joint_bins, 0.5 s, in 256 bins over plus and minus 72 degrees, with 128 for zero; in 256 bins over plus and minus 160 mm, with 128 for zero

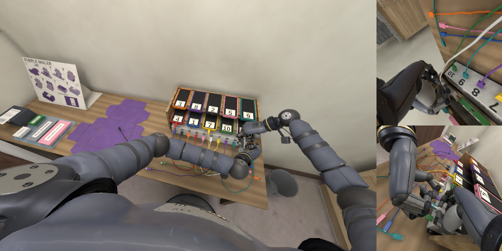R joints 39 41 -45 82 92 -78 -66, 496 -192 99, -10 5 -99, 0 100 5, 1, tips 17 35 106, 19 57 108, 7 44 63, -10 43 56, -22 42 51. L joints 45 -4 -95 87 -16 -66 -21, 474 -190 117, 96 13 -26, -1 91 42, 6, tips 18 -32 106, 18 -62 108, 6 -44 74, -10 -40 66, -21 -39 60. Torso joints 789. Base. Head 14 55. Camera 119 17 690, 56 14 -82, 24 -97 0

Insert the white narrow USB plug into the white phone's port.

128 127 128 126 128 128 127 1 128 128 128 128 128 128 128 128 128 128 128 128 128 128 128 126 128 131 125 127 131 125 17 128 128 128 128 128 128 128 128 128 128 128 128 128 128 128 129 128 128 128 128 128
